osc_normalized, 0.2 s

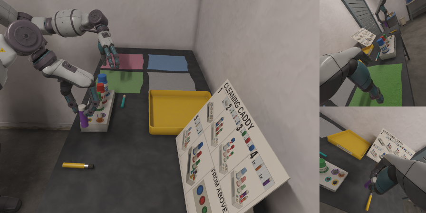R 682 -227 181, 1 1 -100, 100 -1 1, 15, tips 22 40 153, 30 75 154, 6 74 155. L 684 320 97, 14 -22 -97, -48 84 -26, 119, tips 21 14 152, 30 -130 154, 6 -130 154. Base. Camera 881 -876 611, 6 84 -54, 100 -3 6

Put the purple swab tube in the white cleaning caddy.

[0.027, 0.221, 0.005, 0.000, 0.000, 0.000, 1.00, 0.000, 0.000, 0.000, 0.000, 0.000, 0.000, 0.000, 0.000, 0.000, 0.000, 0.000, 0.000, 0.000, 0.000, 0.000, -1.00, 0.000, 0.000, 0.000, 0.000, 0.000, 0.000, 0.000, 0.000, 0.000, 0.000, 0.000, 0.000]
